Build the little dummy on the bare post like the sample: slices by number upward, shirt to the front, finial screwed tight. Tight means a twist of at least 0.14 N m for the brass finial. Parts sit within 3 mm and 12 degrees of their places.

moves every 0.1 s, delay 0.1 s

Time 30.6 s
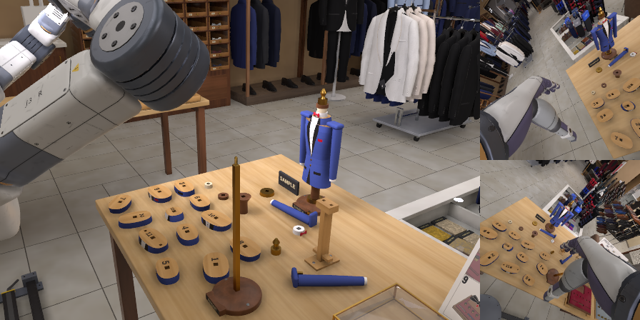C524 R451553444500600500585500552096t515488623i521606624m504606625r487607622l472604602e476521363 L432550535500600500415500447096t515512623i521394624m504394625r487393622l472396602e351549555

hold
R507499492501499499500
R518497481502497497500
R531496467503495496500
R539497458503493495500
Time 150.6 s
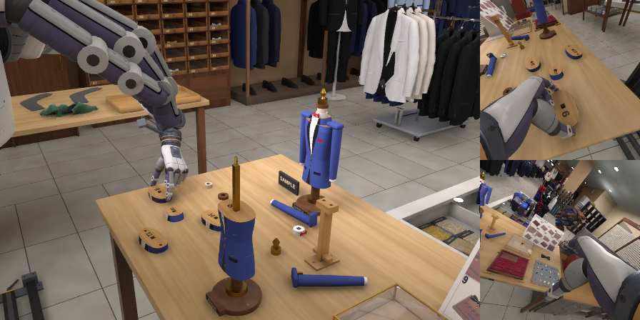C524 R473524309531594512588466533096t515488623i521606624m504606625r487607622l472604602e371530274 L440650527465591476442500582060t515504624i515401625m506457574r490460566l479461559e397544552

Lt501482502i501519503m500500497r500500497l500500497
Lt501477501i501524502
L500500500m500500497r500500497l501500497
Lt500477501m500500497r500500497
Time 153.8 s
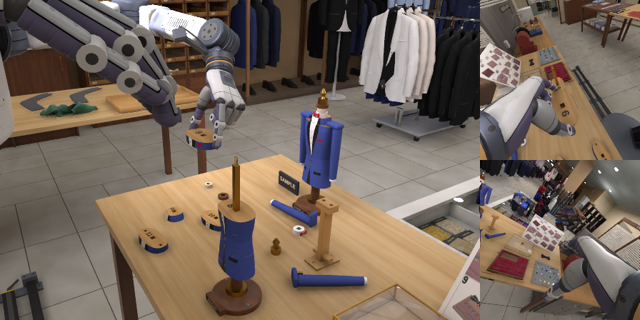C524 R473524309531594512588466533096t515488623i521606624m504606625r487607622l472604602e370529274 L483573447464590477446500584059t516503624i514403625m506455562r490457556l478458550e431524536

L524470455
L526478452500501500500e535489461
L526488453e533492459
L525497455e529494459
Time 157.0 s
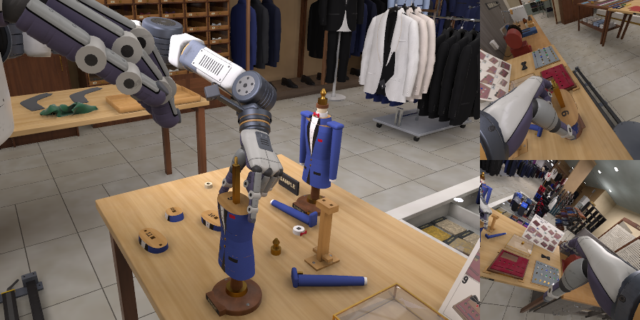C524 R473524309531594512588466533096t515488623i521606624m504606625r487607622l472604602e370530274 L498598420463591479451500587070t515511623i516396624m506456567r490459559l478460553e452538510

L505494503m500500506
L513485507m500500505l500500502
L520481518500496500500t500485501i500510501r500500504l500500504
L521488531500488500500i500515501
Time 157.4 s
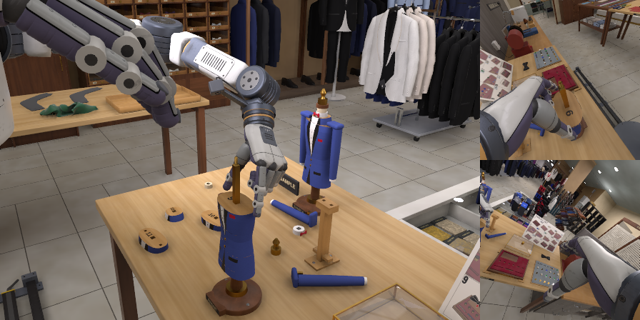C524 R473524309531594512588466533096t515488623i521606624m504606625r487607622l472604602e370530274 L501595421463591479451500587068t515510624i515397624m506457573r490460563l478460556e452537510

L512502543500479500500t500488500i500513500e481491534
L497516547500471500500t500499500i500503500e472487545
L485523547500467500500t500490500i500510500m500500498r500500498l500500499
L480525543500467500500t500498500i500502500m500500501r499500500l501500500
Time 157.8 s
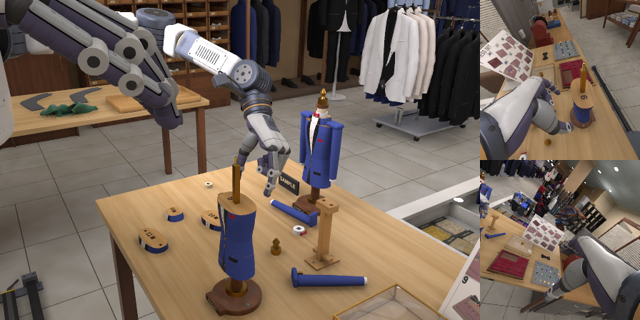C524 R473524309531594512588466533096t515488623i521606624m504606625r487607622l472604602e370530274 L504598439473591468424500564045t515495625i515413626m506457574r490460566l478461559e442532525

L481523539500469500500m500500501r500500501
Re500500501 L483521533500473500500r500500501l500500501e476486524
Re499500500 L485519529499476501500t500501500e475504523
L486518527499478501500e470524524
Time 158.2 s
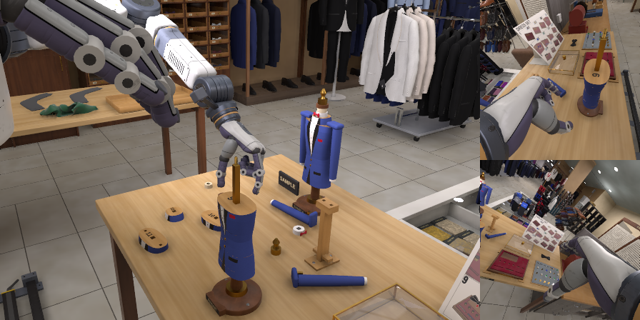C524 R473524308532594512588466533096t515488623i521606624m504606625r487607622l472604602e371530274 L497606452486591460405500533044t515494625i515413625m506457574r490460566l479461560e432527536

L484522533500474500500e460540527
L482524541501468500500e455543525
L480527546501464500500e454536522
L480527546500463499500e462526515
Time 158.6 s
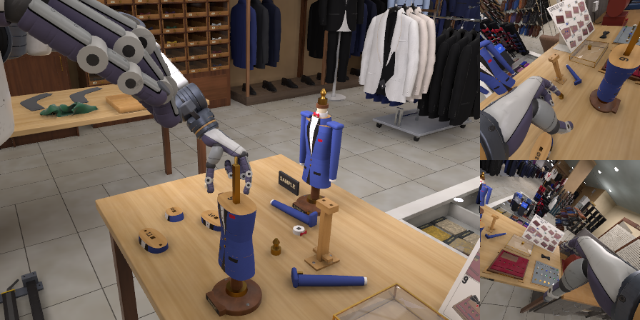C524 R473524309532594512588466533096t515488623i521606624m504606625r487607622l472604602e370530274 L491615466501591458400499494044t515494625i515413625m506457574r490460566l478461560e416542545

L480529543500464499500
L482531541500464499500
L483535538500465500500
L485539534500467500500
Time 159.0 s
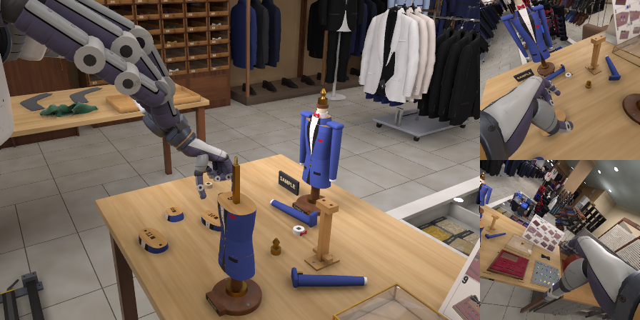C524 R473524308531594512588466533096t515488623i521606624m504606625r487607622l472604602e370530274 L485625481519591462411500455044t515494625i515413625m506457574r490460566l478461560e408547548

L491538526500476500500
L498532517500486500500e504515493
L502520509e505507495
hold
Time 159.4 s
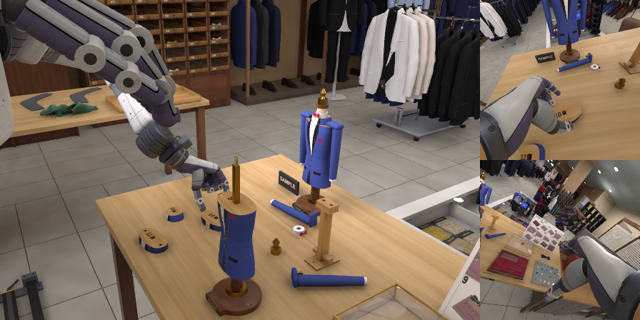C524 R473524309532594512588466533096t515488623i521606624m504606625r487607622l472604602e370530274 L483639491529591469427500431044t515494625i515413625m506457574r490460566l478461560e407555546

hold
hold
L499513500
L500525500t500496500i500505500
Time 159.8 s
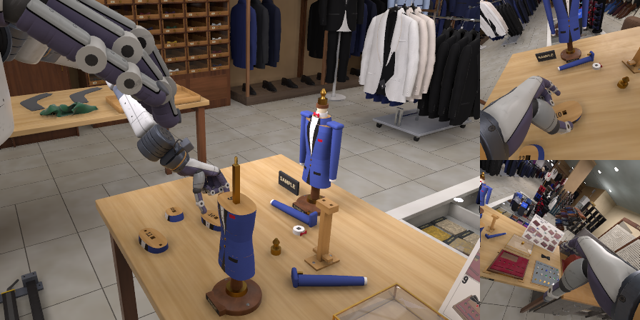C524 R473524309532594512588466533096t515488623i521606624m504606625r487607622l472604602e370530274 L483640491529591469427500431044t515494625i515413625m506457574r490460566l478461560e407556545

L500530500
L501523499i500505500
L500514500t500497500i500505500
Lt500497500i500505500
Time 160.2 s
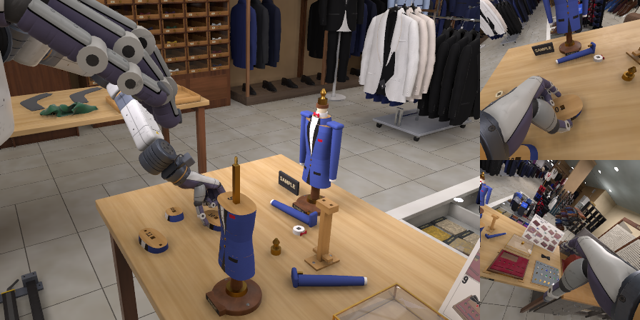C524 R474524309531594512588466533096t515488623i521606624m504606625r487607622l472604602e370530274 L483649491529591469427500431037t515490625i515419625m506457574r490460566l478461560e408561543

Lt500501500i499500500
Lt500494500i500506500m500500499r500500499l501500499
Lt500486498i501514498m500500497r500500497l501500497
Lt501479497i502520496
Lm500500497r500500497l501500497
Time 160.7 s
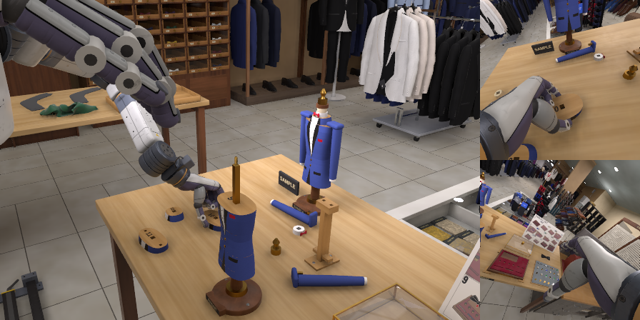C524 R473524309531594512588466533096t515488623i521606624m504606625r487607622l472604602e370530274 L483650491529591469427500431034t515488624i515421625m506457572r490460564l479461558e408561543

Lt501478497i502521496m500500497r500500497l501500498
Lm500500497l500500498
Lm500500497r500500497l500500498
hold
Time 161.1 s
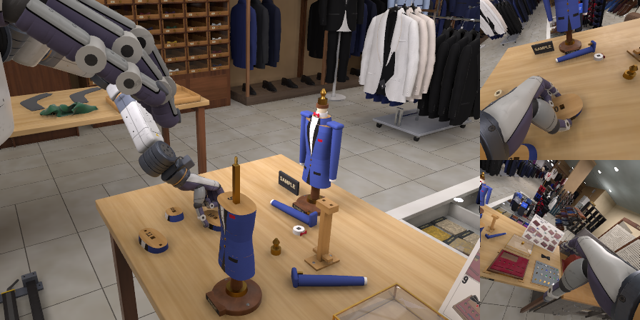C524 R473524309531594512588466533096t515488623i521606624m504606625r487607622l472604602e370530274 L483650491529591469427500431034t515488624i515422625m506457568r490460561l479461555e408561543

L500492498m500500497r500499497l500499498
L501477496e501488505
L503462489m500500497r500499498l500499498e503483506
L505452480501502500500
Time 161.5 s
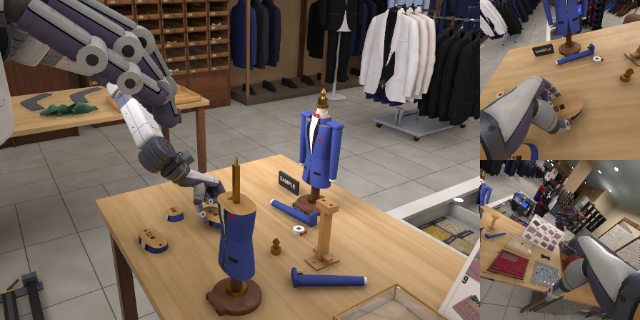C524 R473524309531594512588466533096t515488623i521606624m504606625r487607622l472604602e370530274 L483642489529591469427500431034t515488624i515422625m506457565r490459558l479459553e408557544

L506450470500503500500
L507448467500504500500m500499499r499499499l500499499
L508447465500504500500e518490495
L508447465500504500500e522488493
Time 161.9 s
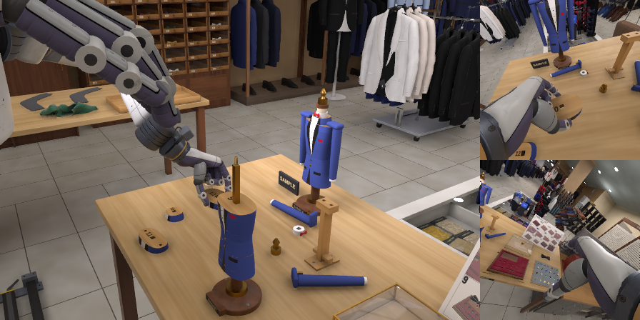C524 R473524309531594512588466533096t515488623i521606624m504606625r487607622l472604602e370530274 L485625479528591468425500434034t515488624i515422625m506456564r490458557l478459552e411554544

L508447464500504500500m500499499r500498499
L507448465500504500500
L507448464500504500500
L507448465500503500500
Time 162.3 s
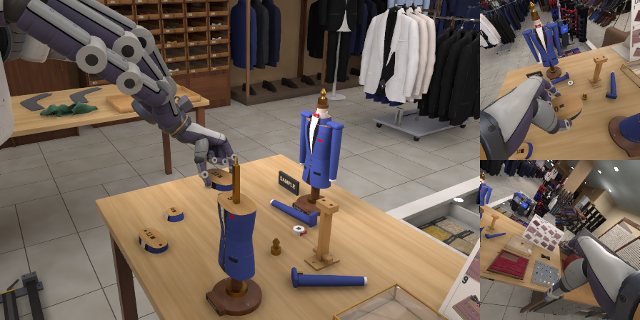C524 R473524309531594512588466533096t515488623i521606624m504606625r487607622l472604602e370530274 L488603464526591467421500438035t515488624i515422625m506455563r490457556l478458551e422550540

L508447464500503500500e533485480
L508447465500504500500e533481478
L509447464500504500500e533480476
L509449463500504500500e533482471
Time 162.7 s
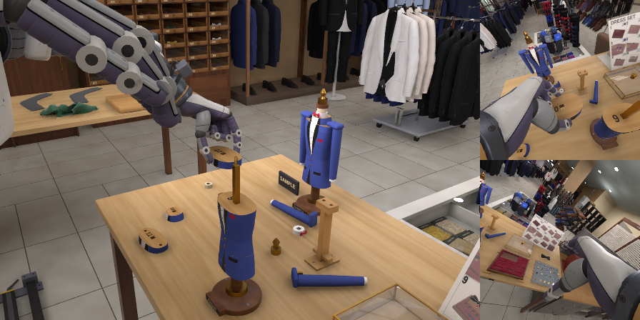C524 R473524309531594512588466533096t515488623i521606624m504606625r487607622l472604602e370530274 L491582450525591466419500442035t515488624i515422625m506455563r490457556l478458551e434544531

L509454458500504500500e535483465
L510462452500504500500e536484459
L511472447500504500500e535486453
L512482447500503500500
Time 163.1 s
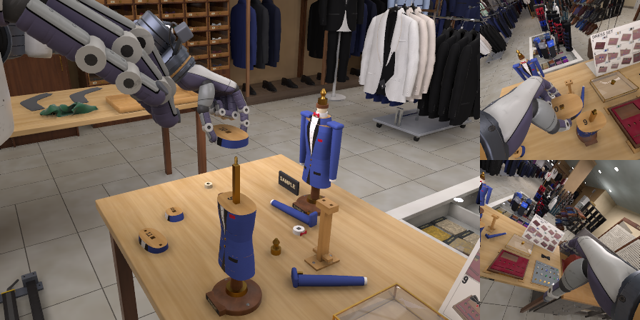C524 R473524309531594512588466533096t515488623i521606624m504606625r487607622l472604602e371530274 L494568435523591465416500446035t515488624i515422625m506455563r490457556l478458551e444539521

L509495456500503500500
L506509472
L502514487
L501510497
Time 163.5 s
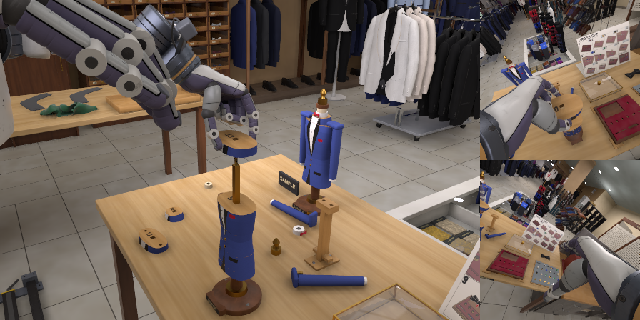C524 R473524308531594512588466533096t515488623i521606624m504606625r487607622l472604602e371530274 L498568420522591465414500448035t515488624i515422625m506455563r490457556l478458551e454538505

hold
hold
hold
L500500499
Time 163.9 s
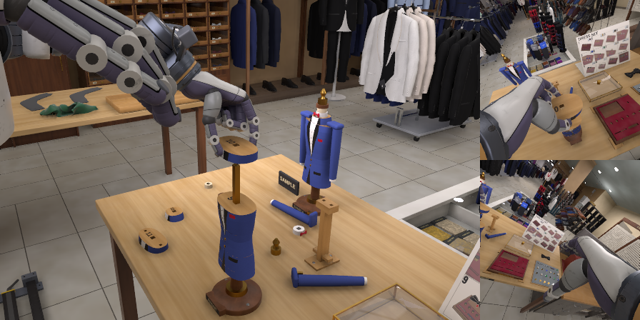C524 R473524309531594512588466533096t515488623i521606624m504606625r487607622l472604602e371530274 L498569420522591464414500448035t515488624i515422625m506455563r490457556l478458551e454539505

L500502499499501500500
L500506500
L500511501
L500514500
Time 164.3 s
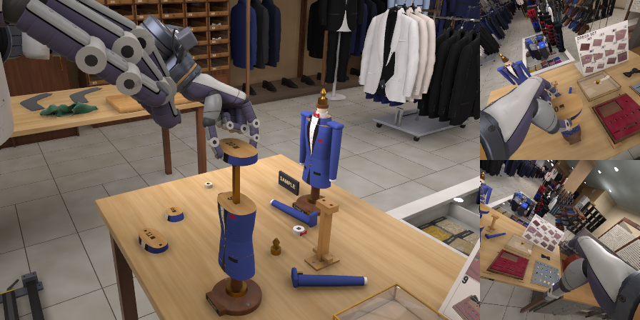C524 R473524309531594512588466533096t515488623i521606624m504606625r487607622l472604602e370530274 L498571420522590463414500449035t515488624i515422625m506455563r490457556l478458551e453540506

L500516500
L500519499e498507501
L500526500e497510502
L499535500e496514501
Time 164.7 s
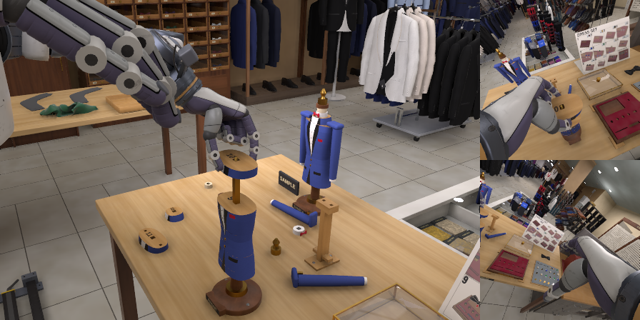C524 R473524308532594512588466533096t515488623i521606624m504606625r487607622l472604602e370530274 L498579420522590463414500449035t514488624i515422625m506455563r490457556l478458551e452544506

L500540500
L500534500
L500526500
L500514500
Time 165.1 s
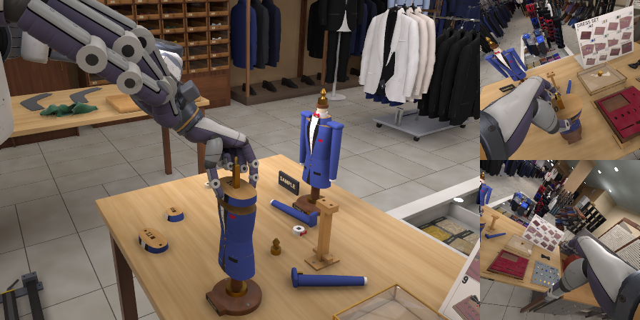C524 R474524309531594512588466533096t515488623i521606624m504606625r487607622l472604602e370530274 L498592420521591463414500449035t514488624i515422625m506455563r490457556l478458551e451550506

L500507500t500483498i502516498
L500503500t500494500i501505500
Lt500501500i500499500
Lt501503500i500497500
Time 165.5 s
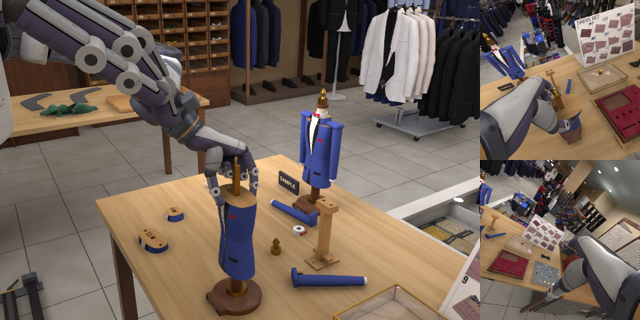C524 R473524309531594512588466533096t515488623i521606624m504606625r487607622l472604602e370530274 L498594420522590463414500449036t514489624i515421625m506455563r490457556l478458551e450551506

Lt500505500i499496500
Lt501507500i500492500m500501505r500502503l501502502
Lt500504500m500502507r500504505l501503503
Lt501501500i501496500m500502507r500501505l500502505
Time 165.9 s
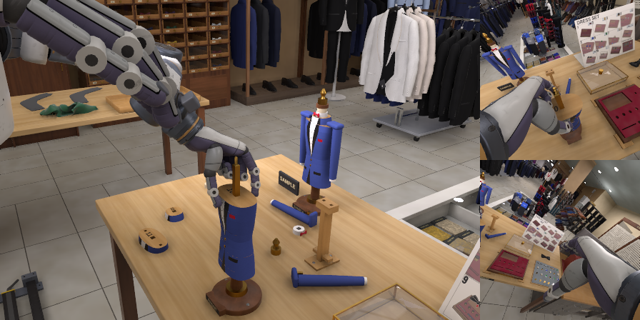C524 R473524309531594512588466533096t515488623i521606624m504606625r487607622l472604602e370530274 L498594420522590463414500449046t515495624i515413625m506456567r490459559l479460553e450551506

L497495505t500499500m500500506r500500503
L492485513m500500505r500500502l500500502
L484482526t500497500i500504500r500501505l501500504e490488526
L475488537500499500500t500490500i500510500m500500499r500500502l501500502e482490536
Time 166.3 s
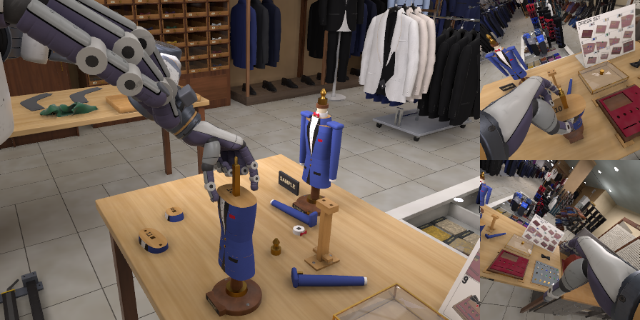C524 R474524308531594512588466533096t515488623i521606624m504606625r487607622l472604602e370530274 L495590424522590463414500449044t515494624i515413625m506457574r490460563l478461557e448549511

L469505543500498500500t500496500i500505500m500499500r500500503l501500502e474499541
L467522543500497500500t500501500i500497500m500500501l500500501e469508539
L466535540500497501500e466514535
L468538537500497501500t500503500m500500501e465513532
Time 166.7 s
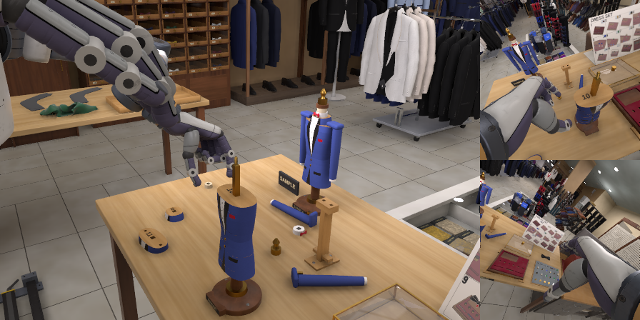C524 R473524309532594512588466533096t515488623i521606624m504606625r487607622l472604602e370530274 L483596440523590464416500446041t515491625i515415625m506457574r490460566l479461559e437551526

L468539536500497500500e464511529
L467540536501496500500
L465539535500496500500
L464539534500496501500
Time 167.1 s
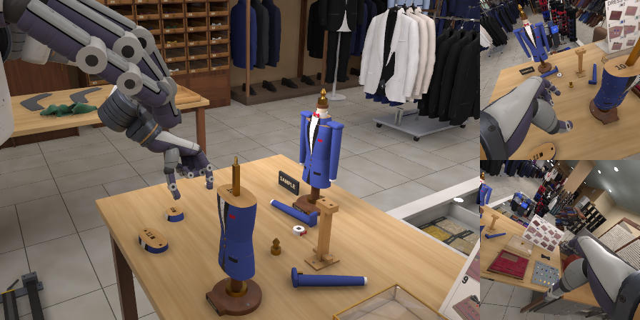C524 R473524308532594512588466533096t515488623i521606624m504606625r487607622l472604602e370530274 L470611454525591465418500442042t515492625i515414625m506456574r490460566l478461560e423555537

L461539530500497500500
L458538524500497500500e468509513
L455539518500497500500e474511508
L455538513500496500500e479514504
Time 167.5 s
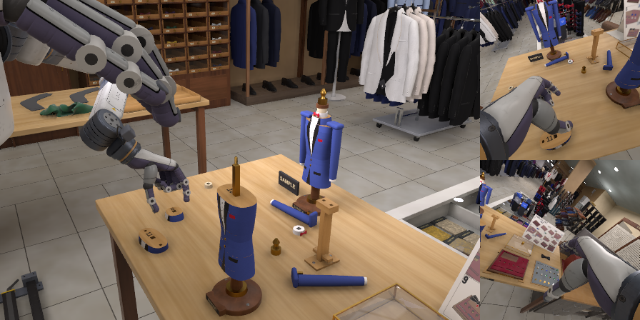C524 R473524309532594512588466533096t515488623i521606624m504606625r487607622l472604602e370530274 L455625464526590466421500439042t515492625i515414625m506456574r490460566l478461560e410559543

L463537510e484515500
L479534509500498500500
L493526507
hold
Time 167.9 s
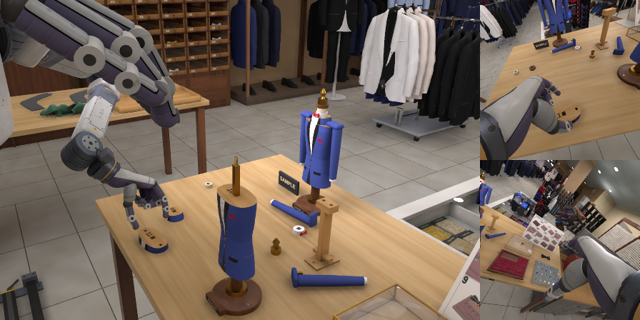C524 R473524309532594512588466533096t515488623i521606624m504606625r487607622l472604602e370530274 L445638467527590467423500437042t515492625i515414625m506456574r490460566l478461560e406563543

hold
L500500499
hold
L500502500
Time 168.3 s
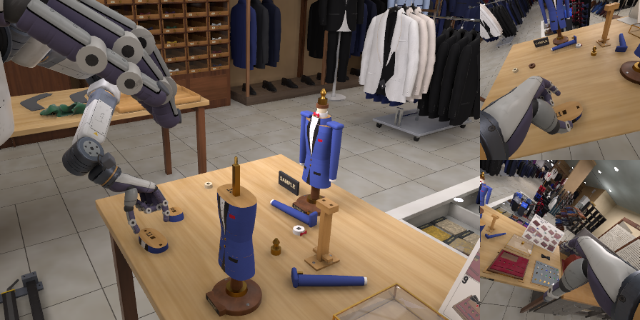C524 R473524308531594512588466533096t515488623i521606624m504606625r487607622l472604602e371530274 L445639467527590467423500437042t515492625i515414625m506456574r490460566l478461560e405564542

L501513500
L501524500500501501500t500495500i500505500
L500528500
L500523501i500505500
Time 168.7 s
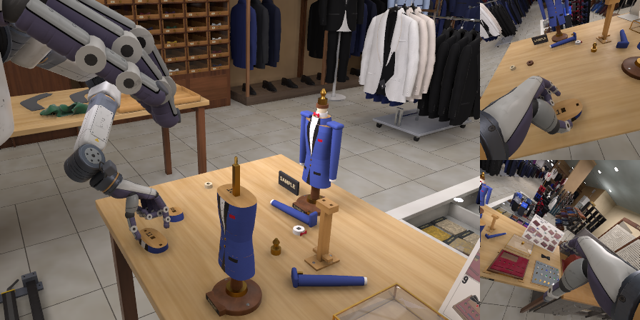C524 R473524309531594512588466533096t515488623i521606624m504606625r487607622l472604602e371530274 L445646467526591467422500437037t515489625i515417625m506456574r490460566l478461560e406567541

L499513500t500497500i500505500e503505495
L500505500t500497500i500505500
Lt500497500i500505500
Lt500496500i499500500
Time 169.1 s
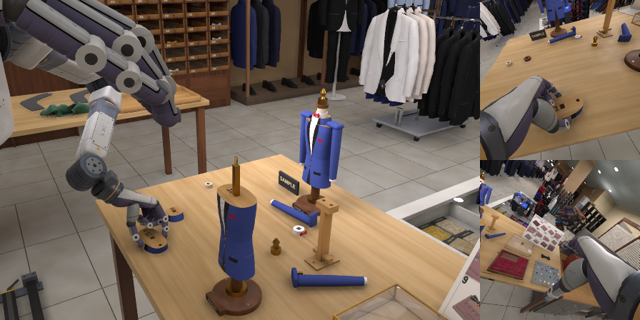C524 R473524309531594512588466533096t515488623i521606624m504606625r487607622l472604602e370530274 L445650467526591467422499437032t515486625i515421626m506456574r490460566l478461560e406568540

Lt500494499i500506499m500500499r500500499l500500499
Lt501486498i501514498m500500497r500500497l501500497
Lt502481497i503521496
Lm500500497r500500497l501499497
Lt501479496i502521495m500500497r500500497l501499497
Lm500500497
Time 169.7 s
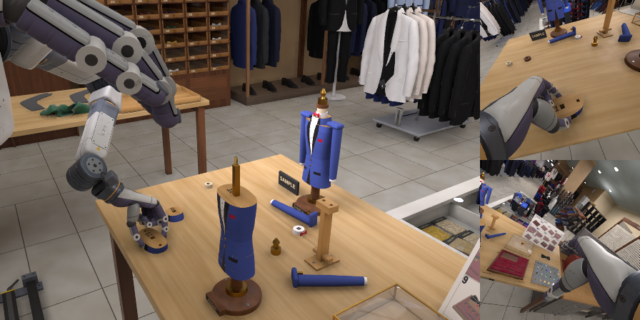C524 R473524309531594512588466533096t515488623i521606624m504606625r487607622l472604602e370530274 L445650468526591467422499437030t515485624i516424625m506456571r490460562l479461556e406568540

Lm500500497r500500497l500500498
L501493499
L504480498i503520496m500500497r500499497l500500498
L511467495500501499500
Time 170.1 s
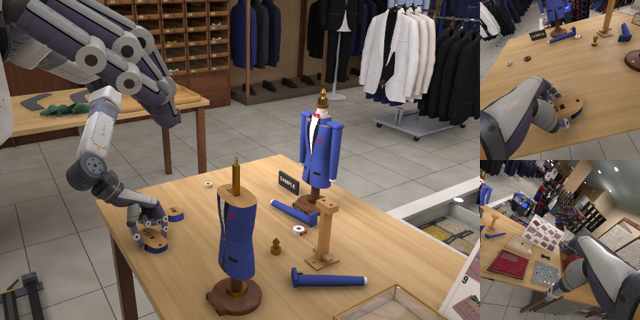C524 R473524309531594512588466533096t515488623i521606624m504606625r487607622l472604602e370530274 L445648467526591467422499437030t515485624i515424625m506456567r490460559l479460554e406567540

L520460490m500500497r500499498l500499498e511486503
L529458485500502500500e519486498
L535456482e524487495
L536457482500502500500t502479496m500499498r499499499l500499499e524487494
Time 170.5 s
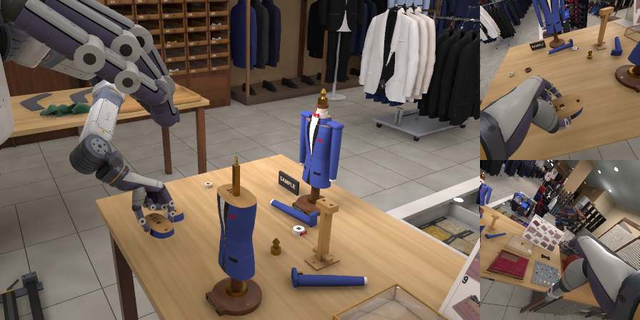C524 R473524309532594512588466533096t515488623i521606624m504606625r487607622l472604602e370530274 L452635464526591467421500438030t514485624i516424625m506456564r490459557l479459552e410563541

L536456482500502500500
L535457483
L536456482500502500500
L537456482e528483487
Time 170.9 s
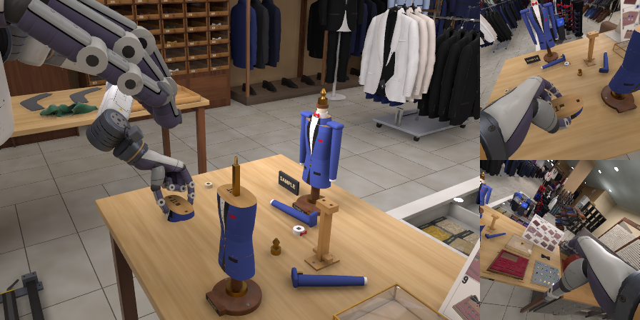C524 R473524309531594512588466533096t515488623i521606624m504606625r487607622l472604602e371530274 L467616456525591466420500440030t515485624i516424625m506455562r490458556l478458551e421557537

L537457482500502500500e528481487
L536457482e528481485
L536457482500502500500e526482484
L535456482500502499500e525481483
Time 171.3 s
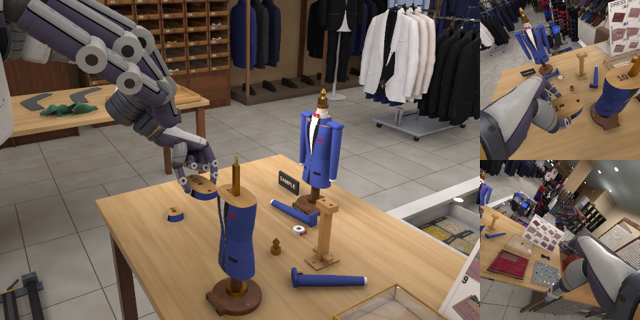C524 R473524309531594512588466533096t515488623i521606624m504606625r487607622l472604602e371530274 L481600450524591465418499442030t515485624i516424625m506455562r490458556l478458551e432550532

L536456482500502499500
L536456482
L537456482500502500500
L536457481e522477479
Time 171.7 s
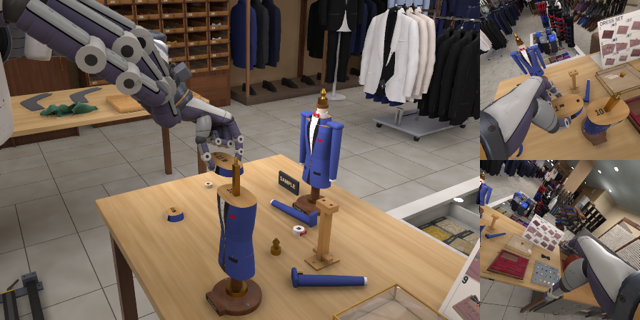C524 R473524309531594512588466533096t515488623i521606624m504606625r487607622l472604602e371530274 L495583443524591465417500444030t515485624i516424625m506455562r490458556l478458551e441543524

L535457480500502500500
L524460475500502499500t503479496r500499500
L506468466500502500500
L488481460500502500500
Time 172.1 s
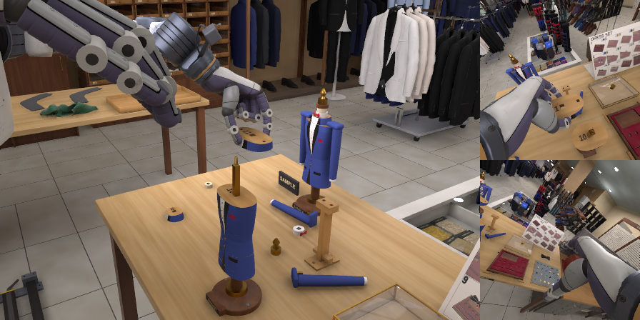C524 R473524309531594512588466533096t515488623i521606624m504606625r487607622l472604602e370530274 L506568434522591464415500447030t515485624i516424625m506455562r490458556l478458551e449535515

L477493461
L476506471500501499500e510501479
L484515483
L493516493500501500500
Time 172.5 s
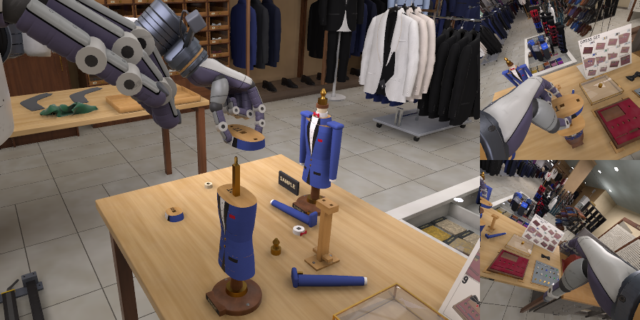C524 R473524308531594512588466533096t515488623i521606624m504606625r487607622l472604602e370530274 L499566421522591464415500448030t516485624i516424625m506455562r490457556l478458551e454535506

L498511498
hold
hold
hold
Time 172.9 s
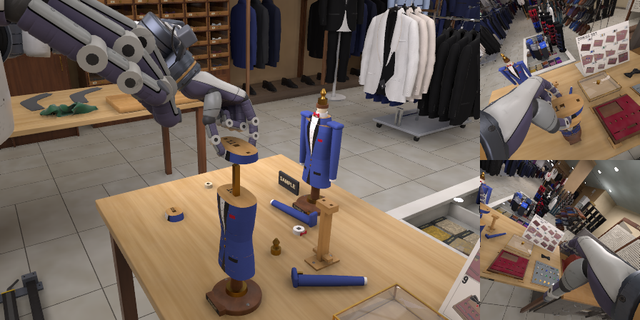C524 R473524309531594512588466533096t515488623i521606624m504606625r487607622l472604602e370530274 L498569420522591464414500448030t516485624i516424625m506455562r490457556l478458551e454537506

L499500501
L499502502
L499507502
L499513500
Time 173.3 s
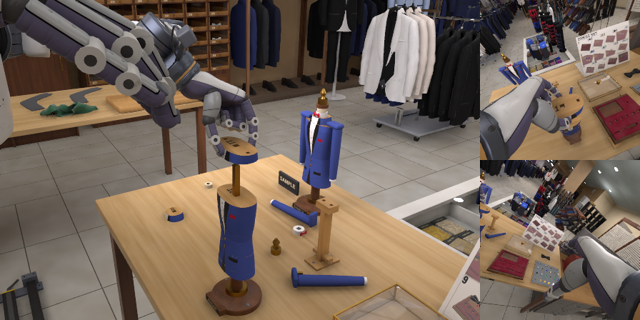C524 R473524308531594512588466533096t515488623i521606624m504606625r487607622l472604602e370530274 L498570420522591464414500448030t516485624i516424625m506455562r490457556l478458551e453537506

L499516499
L500519499
L500527500
L500536501e497515500
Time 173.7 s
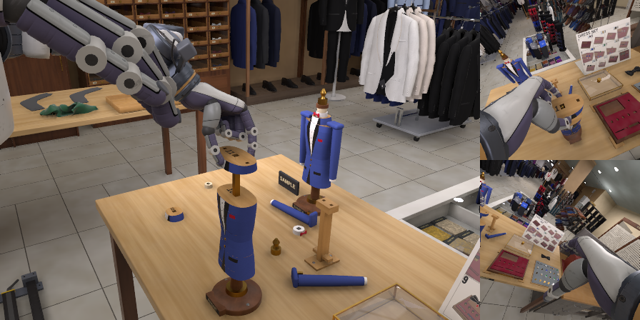C524 R473524308531594512588466533096t515488623i521606624m504606625r487607622l472604602e370530274 L497576420522591464414500449030t516485624i516424625m506455562r490457556l478458551e453541506

L500535501
L500528500
L500517500
L499509499t501484498i501516497
